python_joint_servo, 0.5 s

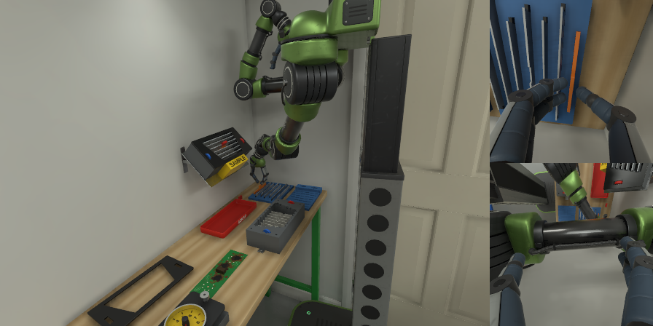R joints 2 80 130 1 110 -1, 253 -230 1513, 0 0 -100, 100 0 0, 126, tips 0 -75 146, 12 74 147, -12 74 147. L joints -59 43 44 -32 -65 -118, 458 -325 912, -5 -1 -100, 99 -10 -5, 12, tips 0 15 146, 12 -14 147, -12 -14 147. Torso joints 708. Base. Camera -54 969 1471, 40 -86 -31, -92 -40 -7
right.servo_j([0.029, 1.393, 2.267, 0.020, 1.927, -0.014])
right.gripper.move(0.126)
right.move_thumb(0.000, -0.075, 0.146)
right.move_index(0.012, 0.074, 0.147)
right.move_middle(-0.012, 0.074, 0.147)
left.servo_j([-1.036, 0.743, 0.763, -0.557, -1.135, -2.057])
left.gripper.move(0.012)
left.move_thumb(0.000, 0.015, 0.146)
left.move_index(0.012, -0.014, 0.147)
left.move_middle(-0.012, -0.014, 0.147)
torso.move(0.708)
base.move(0.000, 0.000, 0.000)

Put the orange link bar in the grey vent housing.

left.servo_j([-1.037, 0.746, 0.759, -0.562, -1.142, -2.078])
